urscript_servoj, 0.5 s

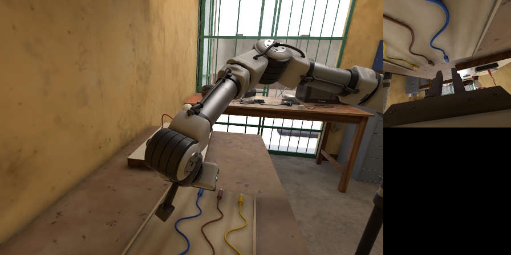R joints -4 107 -121 78 102 -111 -16, 714 200 75, -1 -74 -67, 100 -2 1, 22. Torso joints 595. Base. Camera 610 628 360, 27 -91 -31, -96 -29 3
servoj([-0.0775, 1.8648, -2.1053, 1.3691, 1.7729, -1.9443, -0.2741])
rq_move(204)
set_torso([0.595])
set_base([0.000, 0.000, 0.0000])

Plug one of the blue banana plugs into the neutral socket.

servoj([-0.0343, 1.8528, -2.1124, 1.4184, 1.7440, -1.9129, -0.2655])
rq_move(211)
